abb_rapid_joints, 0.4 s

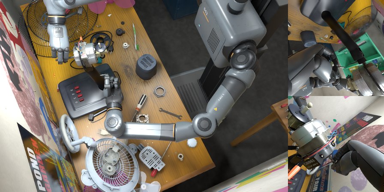R joints 96 25 -40 29 102 -76 -63, 760 -29 398, 26 21 -94, 10 96 24, 1, tips 16 36 123, 24 54 124, 6 53 124, -14 43 56. L joints 59 50 -65 64 -12 80 -92, 611 49 325, -11 -84 53, 27 49 83, 0, tips 17 -39 107, 24 -50 109, 6 -45 65, -13 -42 58. Torso joints 593. Base. Camera 675 587 1384, -16 -35 -93, -94 33 4
T_ROB_R: MoveAbsJ [96.2,25.0,-40.1,29.0,102.5,-76.4,-63.5], vmax, fine, tool0;
T_ROB_R: g_MoveTo 0.6;
T_ROB_R: Set_thumb [16.4,36.4,123.0];
T_ROB_R: Set_index [24.1,53.7,124.1];
T_ROB_R: Set_middle [5.6,53.3,123.8];
T_ROB_R: Set_ring [-13.6,43.0,56.4];
T_ROB_L: MoveAbsJ [59.5,49.9,-64.9,63.7,-12.3,79.5,-91.7], vmax, fine, tool0;
T_ROB_L: g_MoveTo 0.0;
T_ROB_L: Set_thumb [16.8,-38.8,107.1];
T_ROB_L: Set_index [24.2,-49.8,109.0];
T_ROB_L: Set_middle [5.6,-45.0,65.4];
T_ROB_L: Set_ring [-13.5,-42.3,57.7];
Set_torso [592.5];
Set_base [0.0,0.0,0.0];

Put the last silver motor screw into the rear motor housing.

T_ROB_R: MoveAbsJ [95.9,25.3,-40.3,30.1,102.5,-76.2,-62.7], vmax, fine, tool0;
T_ROB_R: g_MoveTo 0.3;
T_ROB_R: Set_thumb [21.4,66.4,109.0];
T_ROB_R: Set_index [24.1,43.7,120.0];
T_ROB_R: Set_middle [5.6,36.6,114.0];
T_ROB_R: Set_ring [-13.5,43.0,56.3];
T_ROB_L: MoveAbsJ [56.3,50.7,-62.5,68.7,-8.7,74.9,-87.7], vmax, fine, tool0;
T_ROB_L: Set_thumb [17.5,-41.8,106.0];
T_ROB_L: Set_index [24.2,-46.3,106.7];
T_ROB_L: Set_ring [-13.4,-42.4,57.6];
